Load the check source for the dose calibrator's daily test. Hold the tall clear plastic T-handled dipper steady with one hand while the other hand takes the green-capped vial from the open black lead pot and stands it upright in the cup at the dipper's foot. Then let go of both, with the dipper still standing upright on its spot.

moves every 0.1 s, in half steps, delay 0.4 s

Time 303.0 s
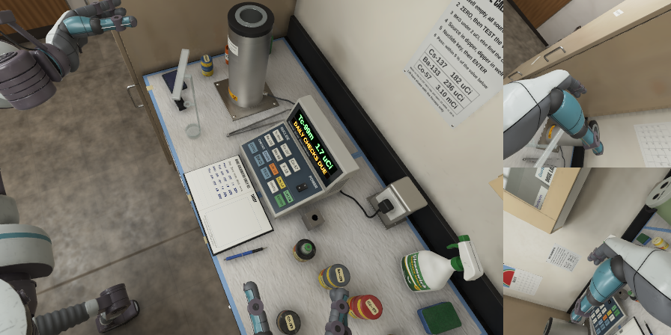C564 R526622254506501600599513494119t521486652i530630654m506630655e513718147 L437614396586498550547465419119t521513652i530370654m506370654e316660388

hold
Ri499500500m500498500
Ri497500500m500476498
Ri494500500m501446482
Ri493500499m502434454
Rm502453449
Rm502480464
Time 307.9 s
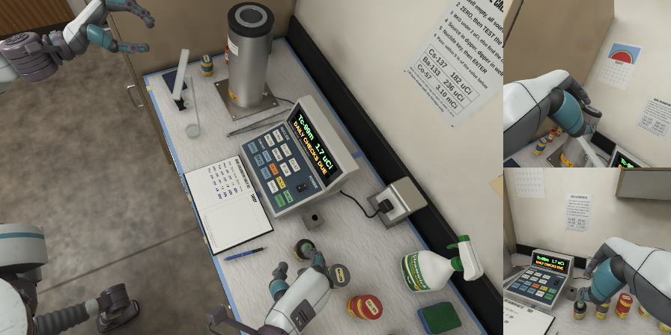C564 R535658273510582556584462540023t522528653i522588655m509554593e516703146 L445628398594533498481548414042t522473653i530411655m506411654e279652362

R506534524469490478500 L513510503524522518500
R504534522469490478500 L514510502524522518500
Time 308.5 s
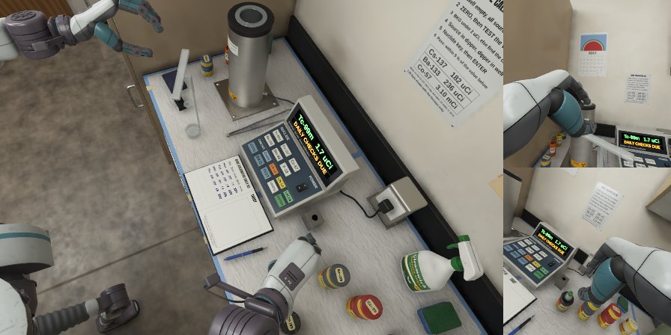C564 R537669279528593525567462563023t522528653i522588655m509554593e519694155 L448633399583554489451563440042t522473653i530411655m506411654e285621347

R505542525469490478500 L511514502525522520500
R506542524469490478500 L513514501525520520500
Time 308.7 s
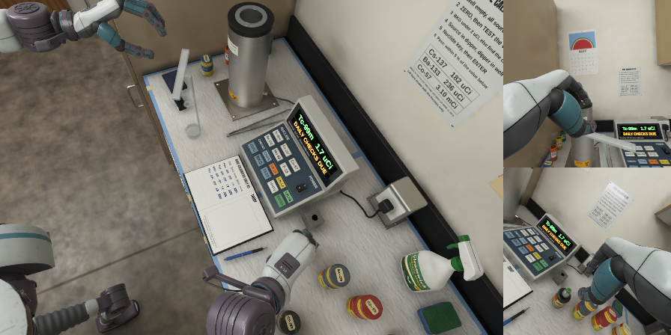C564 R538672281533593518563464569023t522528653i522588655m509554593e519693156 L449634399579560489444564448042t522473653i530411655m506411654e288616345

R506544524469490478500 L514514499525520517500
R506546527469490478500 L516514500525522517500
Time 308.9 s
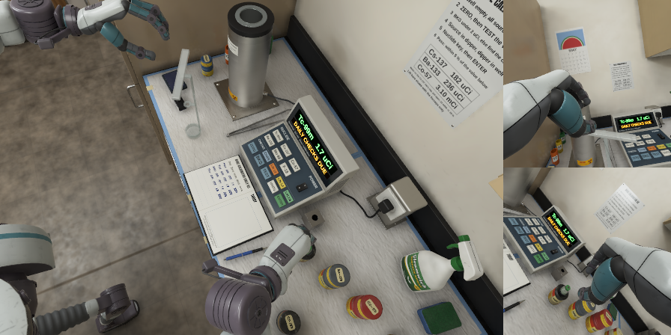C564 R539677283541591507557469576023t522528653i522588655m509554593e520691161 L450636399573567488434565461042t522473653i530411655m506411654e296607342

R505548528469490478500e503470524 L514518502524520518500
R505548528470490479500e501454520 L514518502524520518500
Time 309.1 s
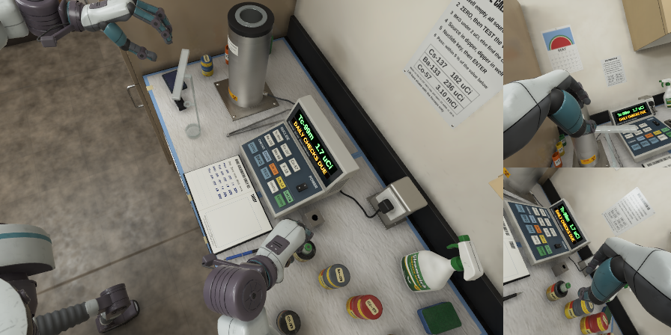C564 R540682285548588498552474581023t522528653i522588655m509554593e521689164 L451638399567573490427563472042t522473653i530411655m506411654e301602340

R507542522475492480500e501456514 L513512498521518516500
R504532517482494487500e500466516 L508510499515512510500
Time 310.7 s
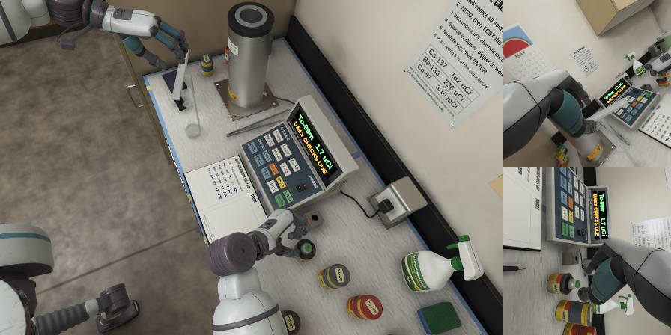C564 R547700292567570478539492592023t522528653i522588655m509554593e521676169 L457648397551586497414551504042t522473653i530411655m506411654e315595342

R514516493t500506500i501495500 Lt500496500i500506500m500505500
R511512496 Lt500497500i500506500m500505500
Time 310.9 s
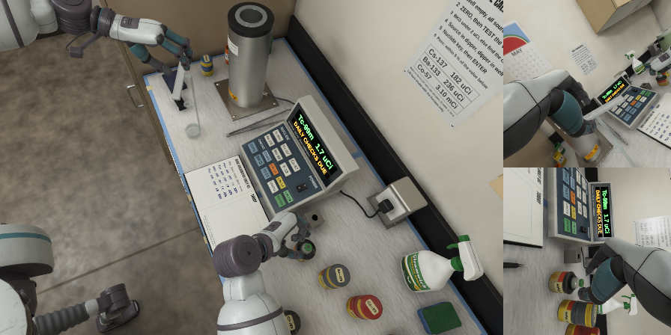C564 R549704292567571478539492592023t522528653i522588655m509554593e521678168 L460652396551586497414551504042t522473653i530411655m506411654e316596345

Rt499505500i500495500 Lt500497500i500506500m500505500
Rt500504500i500495500 Lt499496500i500506500m500505500
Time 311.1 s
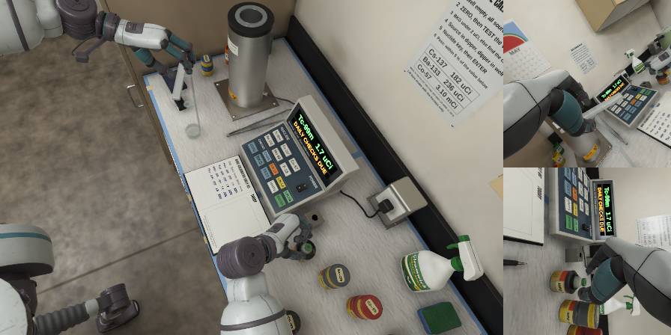C564 R552706291567571478539492592022t522528653i522588655m509554593e521680166 L461655396551586498414551504033t522469653i530415655m506415654e316598347

Rt500504500i500495500 Lt499496500i500506500m500505500
Rt500504500i501495500 Lt500501500i500501500m500505500
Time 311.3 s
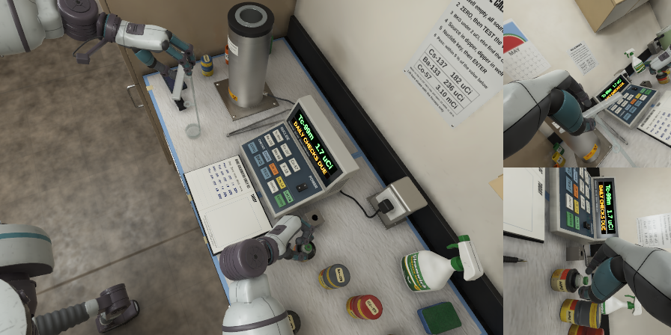C564 R553708291567571478539492592017t522532653i523585655m509554593e521680166 L461655396551586498414551504029t522467653i530418655m506417654e316598347

R501500498t500505500i501495500 L500502500t500501500m500505500
Rt500505500i501495500 L500504500t500495499i500504499m500500499
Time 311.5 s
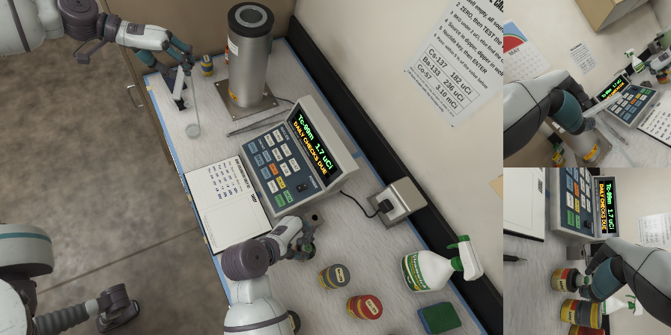C564 R553708291567571478539491592012t521535653i523581655m509554593e521681166 L461655396551586498414551504023t522465653i530423655m506421654e316598347

Rt500501499i500499499 Lt501491498i500506498m500500499
Rt500504498i500495498m500500498 L500504500
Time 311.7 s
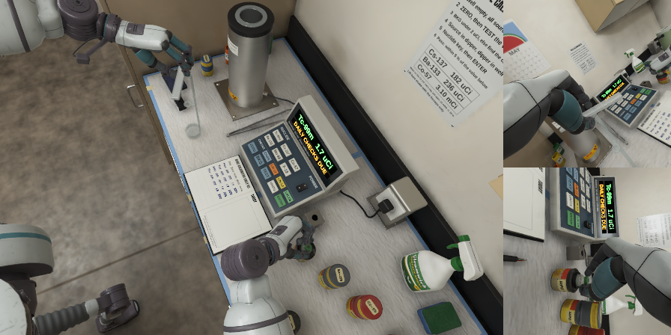C564 R553708291567571478539491592008t522537653i523578655m509554593e521681166 L461655396551586498414551504021t521466654i530424655m506423655e316598347

Rt501505498i501494498m500499496 L502504501
Ri501495499 L500504500t500494499
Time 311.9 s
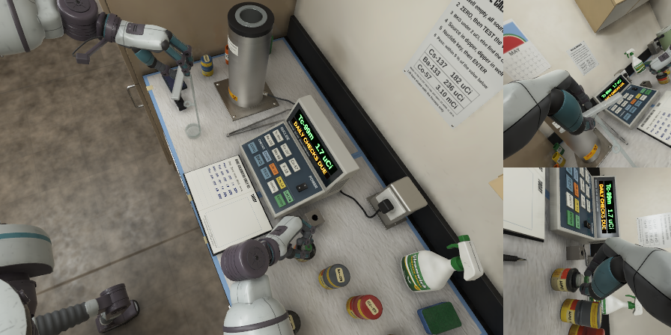C564 R553708291567571478539491592006t521539654i524577655m509554593e521681166 L461655396551586498414551504021t521466653i530424655m506424655e316598347

Rm500500496 L500504500m500502499
Rt500505499m500500496
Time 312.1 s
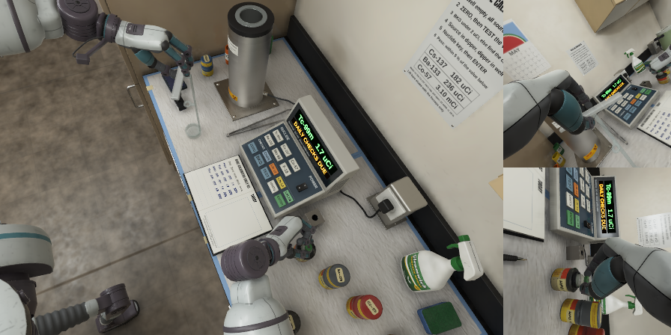C564 R553708291567571478539491592006t521539653i524576655m509554593e521681166 L461655396551586498414551504020t521464653i530424655m506423654e316598347

Rm500500496
Rm500500496
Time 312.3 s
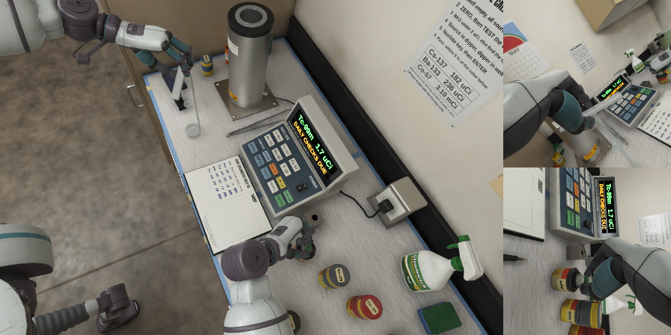C564 R553708291567571478539491592005t522539653i524576655m509554590e521681166 L461655396552586498414552504020t521464653i530424655m506423654e316598347

Rt501508498i501492498m500500496
R499496502t501514496i502486496
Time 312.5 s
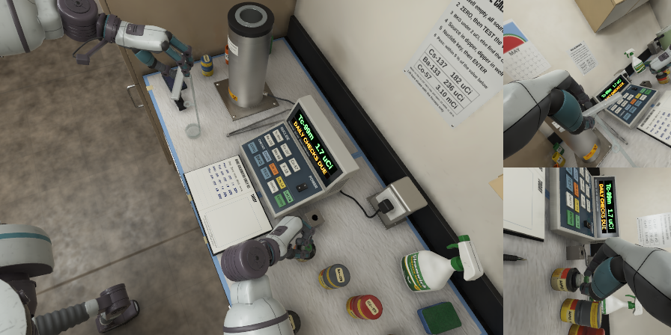C564 R553708290567571478539491592005t522539653i524576655m509554587e521681166 L461655396552586498414552504020t521464653i530424655m506423654e316598347

R499494502t501515496i502485495m500501497
R500492500t501516496i502485495m500501497
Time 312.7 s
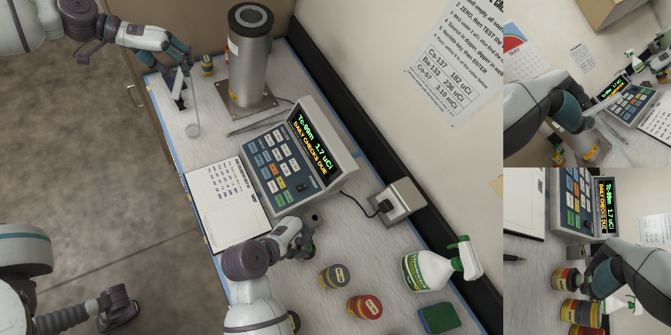C564 R553708291567571478539491592005t522540653i524576655m509554586e521681166 L461655396552586498414552504020t521464653i530424655m506423654e316598347

R500486500
R502472501m500501498
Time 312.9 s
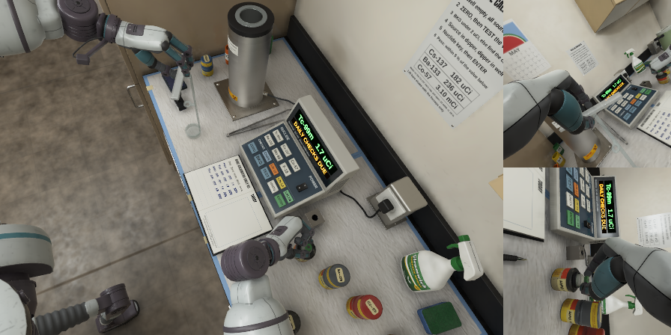C564 R553708291567571478539491592004t522540653i524575655m509554583e521681166 L461655396552586498414552504020t521464653i530424655m506423654e316598347

R502454501
R500438500
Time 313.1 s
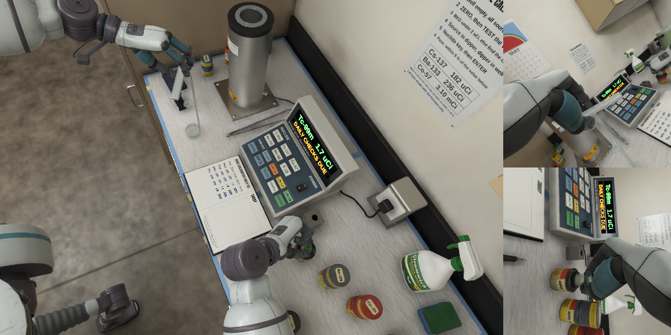C564 R553707291567571478539491592004t522541653i524575655m509555581e521680166 L461655396552586498414552504020t521464653i530424655m506423654e316598347

R500430500
R500432500
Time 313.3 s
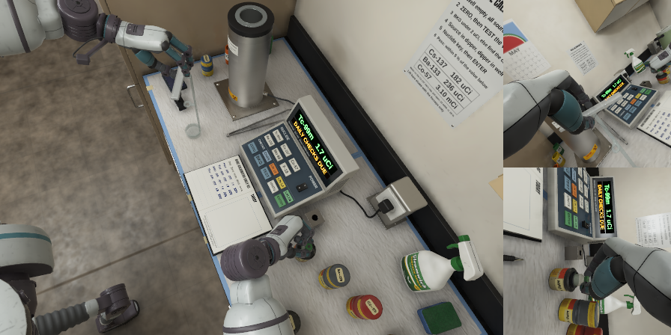C564 R553704291567571478539491592004t522541653i524575655m509555580e521679166 L461655396552586498414552504020t521464653i530424655m506423654e316598347

R497440503
R489446509500498500500
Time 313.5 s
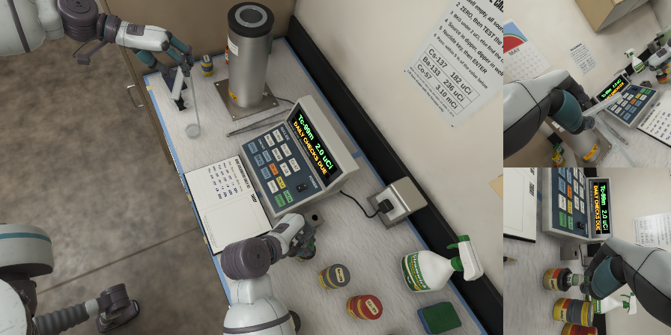C564 R553698290567571478539491592004t522541653i524575655m509556579e521676166 L461655396552586498414552504020t521464653i530424655m506423654e316598347

R470462519500496500500
R446488532500492500500
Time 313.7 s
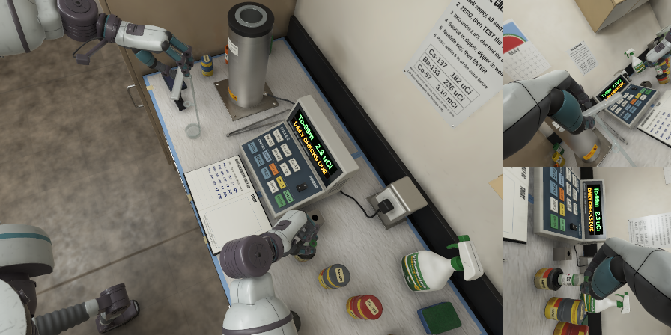C564 R553691290567571478539491592004t522541653i524575655m509556579e520672167 L461655396552586498414552504020t521464653i530424655m506423654e316598347

R424510542500488500500
R411522550500486500500
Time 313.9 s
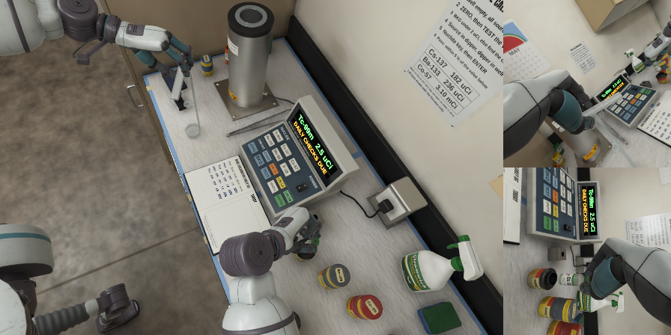C564 R552685291567571479538491592004t522541653i524575655m509556579e520669168 L461655396551586498414552504020t521464653i530424655m506423654e316598347

R407524555500484500500
R406524559499484502500
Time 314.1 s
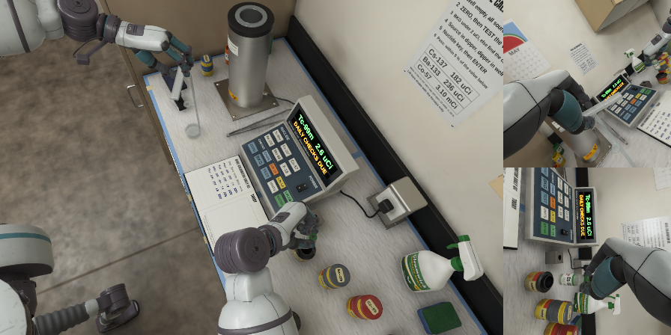C564 R547683294568571480536491593004t522541653i524575655m509556579e520668170 L461655396551586498414552504020t521464653i530424655m506423654e316598347

R408522563499484502500
R410520567500486500500
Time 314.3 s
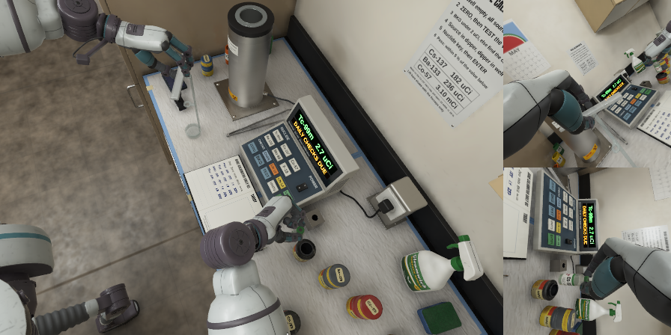C564 R541685298569571483532491594004t522541653i524575655m509556579e520668172 L461655396551586498414552504020t521464653i530424655m506423654e316598347

R414518571500486500500
R417516574500486500500
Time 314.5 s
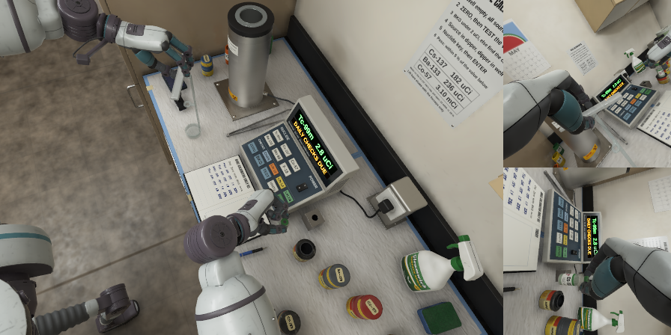C564 R529688306570571488525491596004t522541653i524575655m509556579e521668180 L461655396551586498414551504020t521464653i530424655m506423654e316598347

R420514576502486501500
R422514578502486501500
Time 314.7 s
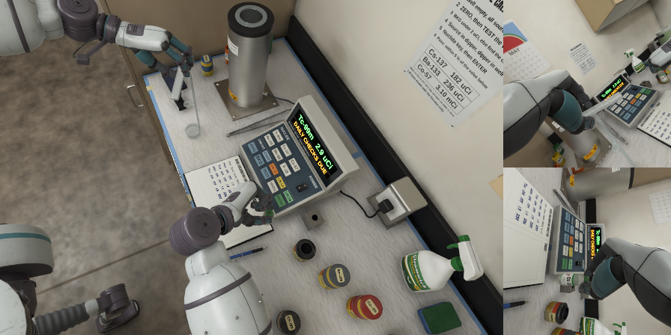C564 R519690313570571491520492598004t522541653i524575655m509556579e521668188 L461655396551586498414551504020t521464653i530424655m506423654e316598347

R425514580500486500500
R426514582500486500500e477482581
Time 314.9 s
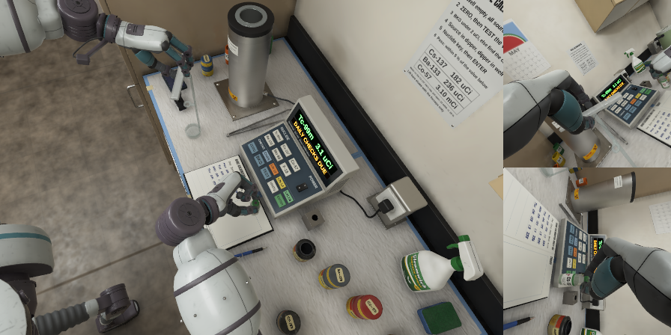C564 R513691318571571494517492598004t522541653i524575655m509556579e521668192 L461655396551586498414551504020t521464653i530424655m506423654e316598347

R426514582500486500500e471462579
R425512580500486500500
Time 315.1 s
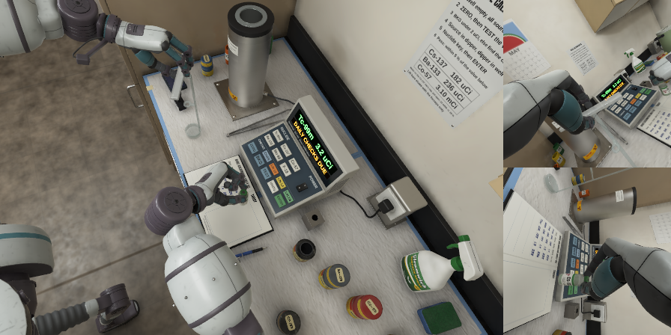C564 R502693329571571498511491599004t522541653i524575655m509556579e519667206 L461655396551586498414551504020t521464653i530424655m506423654e316598347

R423512582502484501500
R423516582502484501500e462468571 Lt502494499
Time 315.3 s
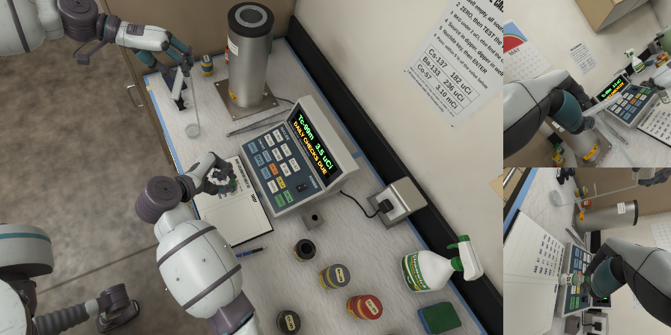C564 R495694337571571501506492599004t522541653i524575655m509556579e516666215 L461655396551586498414551504020t521464653i530424655m506423654e316598347

R428516580500486500500e458462570
R426510579500486500500e455474573
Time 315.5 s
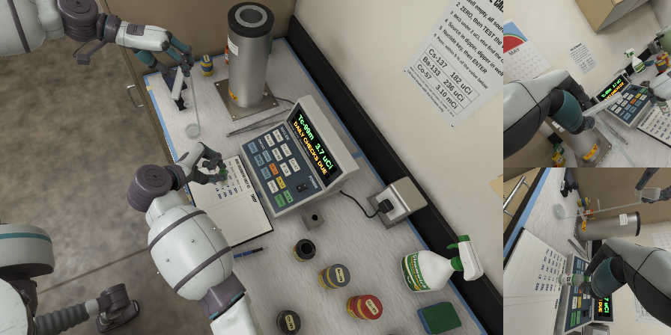C564 R489695344571571504503492600004t522541653i524575655m509556579e515663219 L461655396551586498414551504020t521464653i530424655m506423654e316598347

R427512577502486501500e453470566
R440510569502488501500e456466554
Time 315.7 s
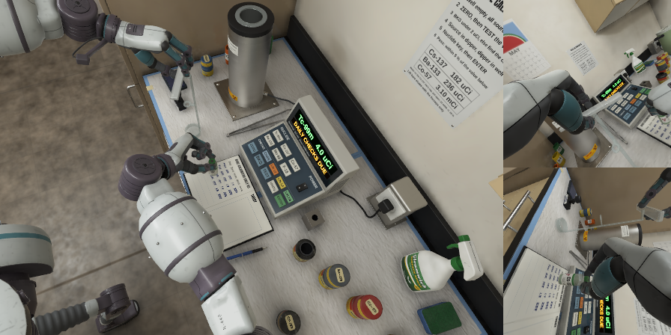C564 R479697355570571508496492600004t522541653i524575655m509556579e509660231 L461655396551586498414551504020t521464653i530424655m506423654e316598347

R454510553502490501500e466482542
R470504535502492501500e481500528
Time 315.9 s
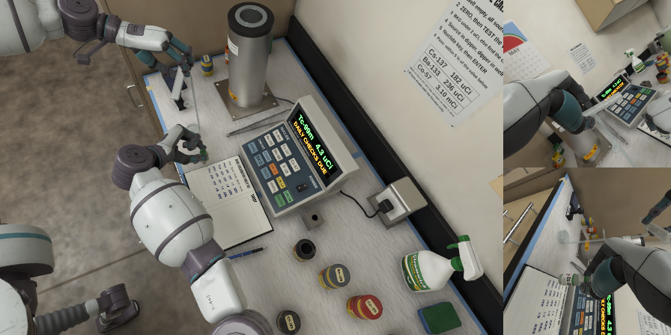C564 R471699363570571511492492599004t522541653i524575655m509556579e504657239 L461655396551586498414551504020t521464653i530424655m506423654e316598347

R484502518
R493502508
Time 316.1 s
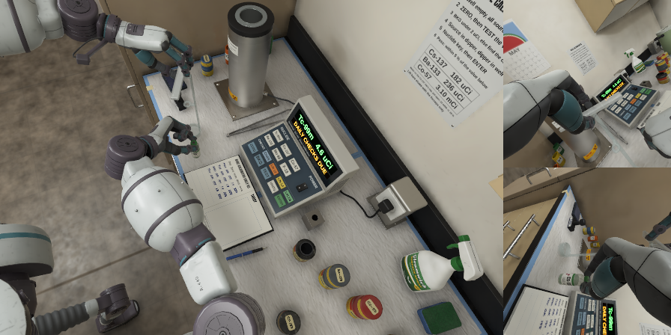C564 R464700371569571514488492599004t522541653i524575655m509556579e499652246 L461655396551586498414551504020t522464653i530424655m506423654e316598347

hold
hold
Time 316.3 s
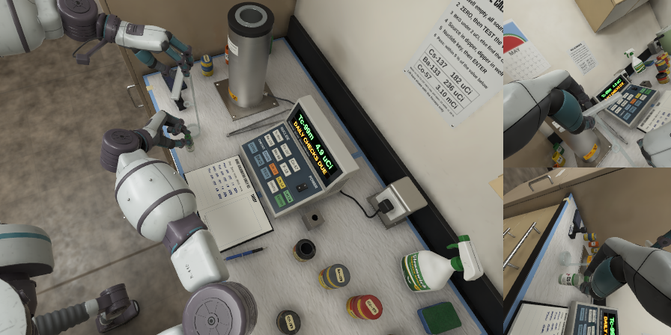C564 R461700375569571516485492599004t522541653i524575655m509556579e497652248 L461655396552586498414552504020t522464653i530424655m506423654e316598347

hold
hold
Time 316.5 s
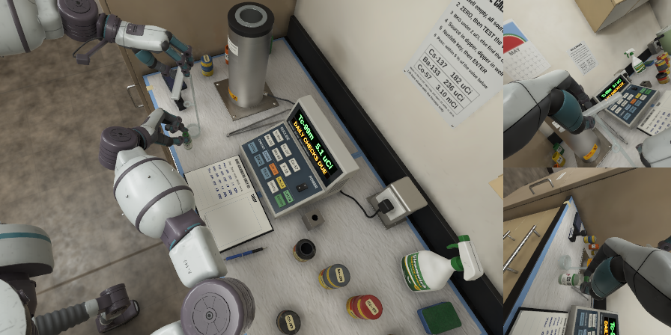C564 R460700376568571517484492598004t522541653i524575655m509556579e496652250 L461655396551586498414552504020t522464653i530424655m506423654e316598347

hold
R502500501
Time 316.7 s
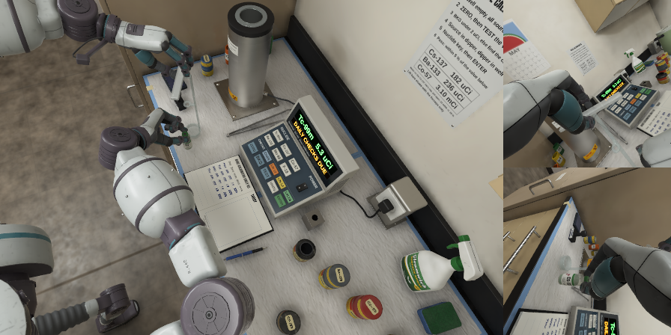C564 R460700376568571517484492598004t522541653i524575655m509556579e496653250 L461655396552586498414552504020t522464653i530424655m506423654e316598347

hold
R503500500
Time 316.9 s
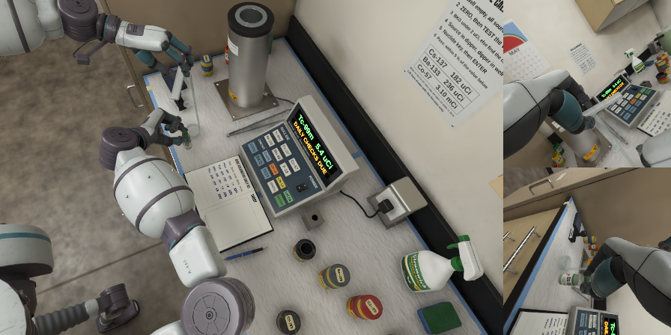C564 R460700376568571517484492598004t522541653i524575655m509556579e496653250 L461655396552586498414552504020t522464653i530424655m506423654e316598347

hold
hold
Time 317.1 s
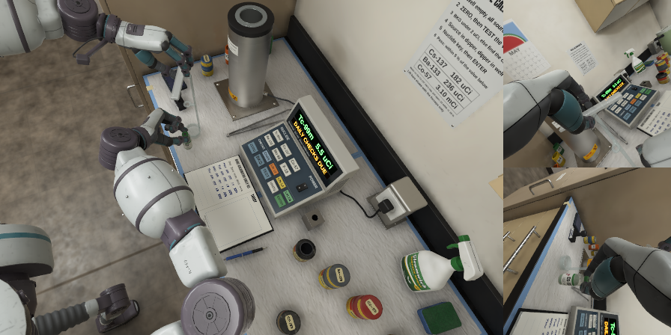C564 R460700376568571517484492598004t522541653i524575655m509556579e496653250 L461655396552586498414552504020t522464653i530424655m506423654e316598347

R499502510
R497502521
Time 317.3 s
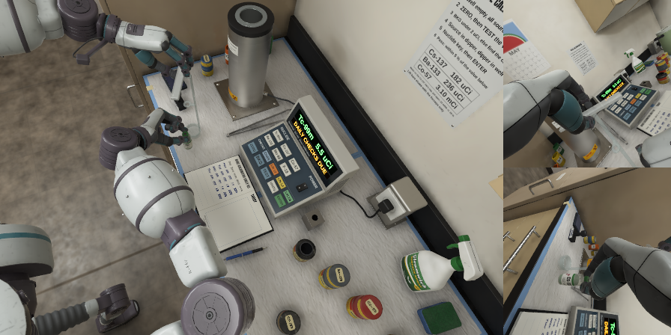C564 R460700376568571517484492598004t522541653i524575655m509556579e496653250 L461655396552586498414552504020t522464653i530424655m506423654e316598347

R496504539500500497500
R495506554
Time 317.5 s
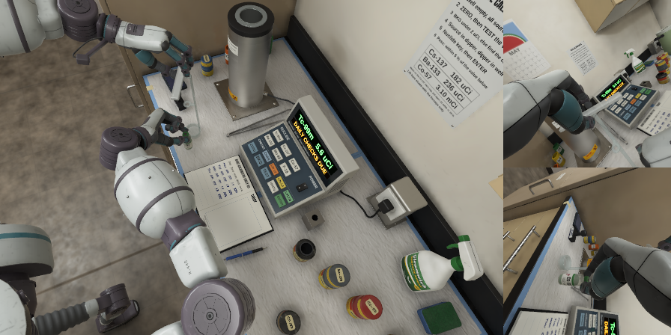C564 R460700376568571517484492598004t522541653i524575655m509556579e496653250 L461655396552586498414552504020t522464653i530424655m506423654e316598347

R497508564 Lt500494499
R502506565
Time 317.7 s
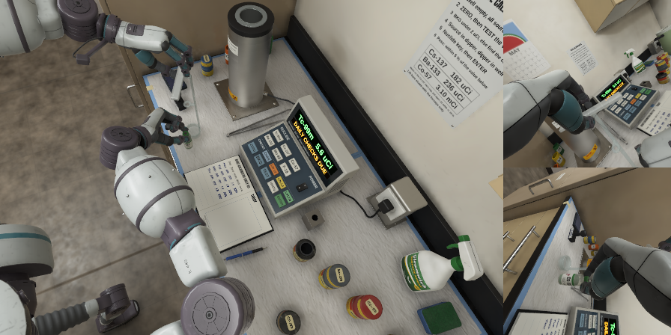C564 R460701378568571517484492598004t522541653i524575655m509556579e495653251 L461655396551586498414552504020t522464653i530424655m506423654e316598347

R507504553
R510502538
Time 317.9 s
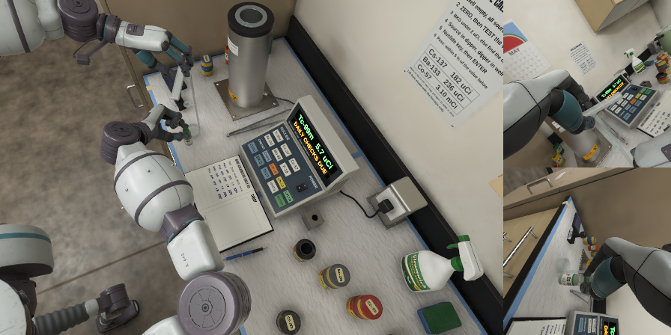C564 R459701383569570517484492598004t522541653i524575655m509556579e492653255 L461655396551586498414551504020t522464653i530424655m506423654e316598347

R507500525
R505500515
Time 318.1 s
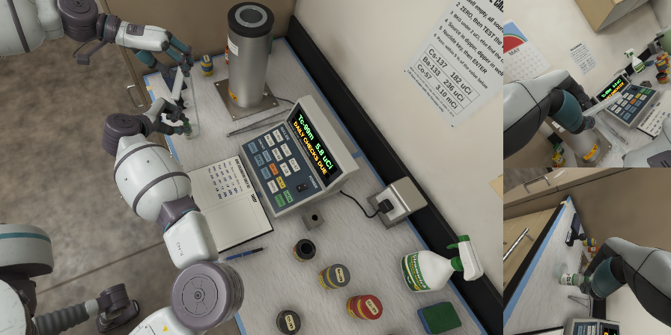C564 R460702390569571516484492598004t522541653i524575655m509556579e489654260 L461655396551586498414552504020t521464653i530424655m506423654e316598347

R502506507
R500512503501498498500
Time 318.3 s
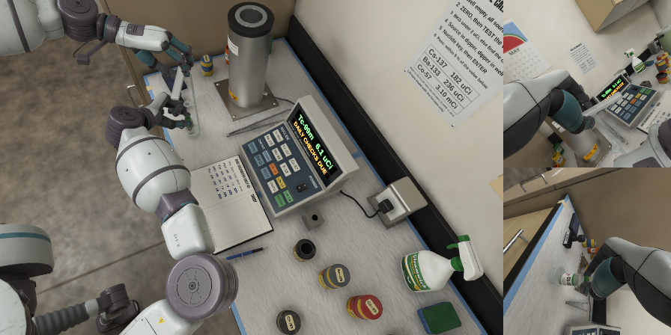C564 R460702394569571516485492599004t522541653i524575655m509556579e488655261 L461655396551586498414552504020t521464653i530424655m506423654e316598347

R500518500
R502522501
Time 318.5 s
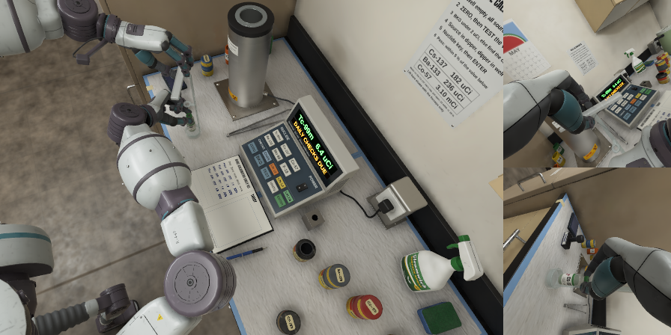C564 R461702396569570517484492598004t522541653i524575655m509556579e486656263 L461655396551586498414552504020t521464653i530424655m506423654e316598347

R502524501
R500522500
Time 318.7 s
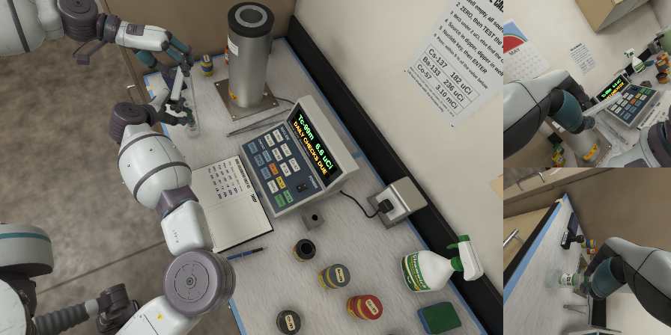C564 R461703396569570517484492598004t522541653i524575655m509556579e486656263 L461655396552586498414552504020t521464653i530424655m506423654e316598347

R500518500
R500516500
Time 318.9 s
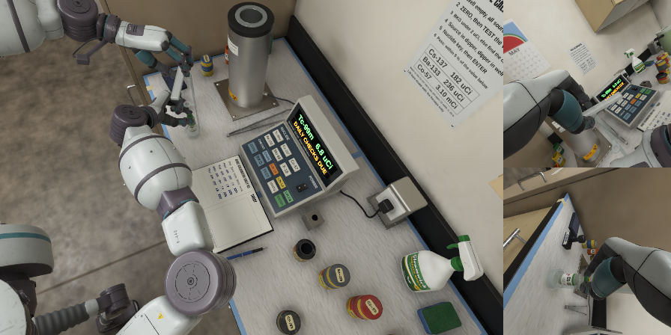C564 R461705396569570518484492598004t522541653i524575655m509556579e487657263 L461655396552586498414552504020t521464653i530424655m506423654e316598347

hold
hold
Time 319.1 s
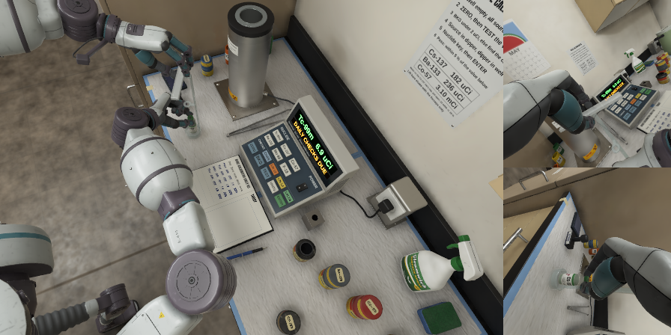C564 R461707396569570518484492598004t522541653i524575655m509556579e487658263 L461655396552586498414552504020t521464653i530424655m506423654e316598347

hold
Rt502511497i502489497
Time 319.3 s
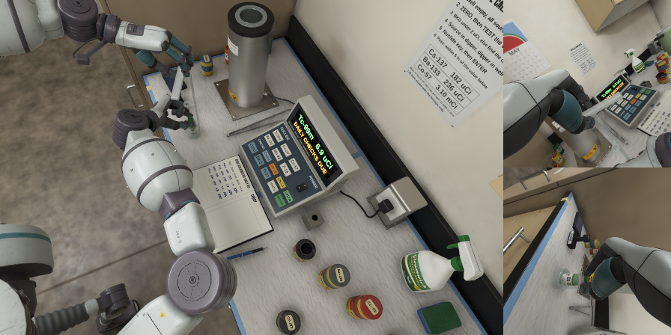C564 R461709396569570518483492598004t522541653i524575655m509556579e487659264 L461655396552586498414552504020t521464653i530424655m506423654e316598347

Rt501504499i501496499
Rt500499500i500501500
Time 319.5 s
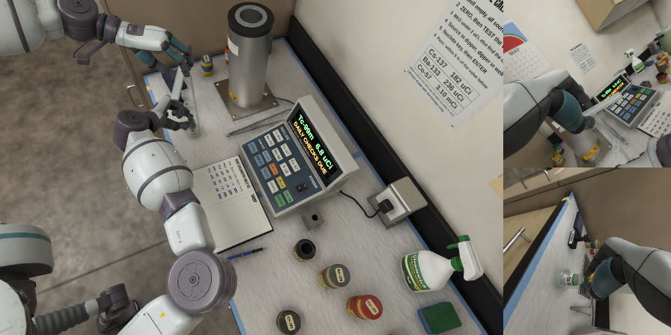C564 R461710396569570518483491598004t521541653i524575655m509556579e487659264 L461655396552586498414552504020t521464653i530424655m506423654e316598347

hold
Rt500499500
Rt500499500i500500499
Rt500497500i499502500
Rt501492500i499507500m500499503
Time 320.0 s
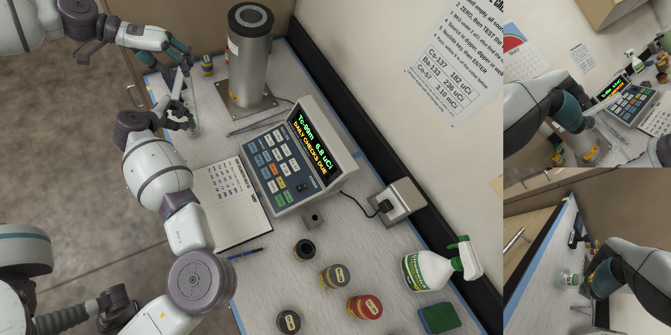C564 R461710396569570518483492598007t521539653i524577655m509556579e487659264 L461655396552586498414552504020t521464653i530424655m506423654e316598347

Rt501491500i499509500m500498505
Rt500494500i499506500m500499509
Rt500498500i500502500m500501506
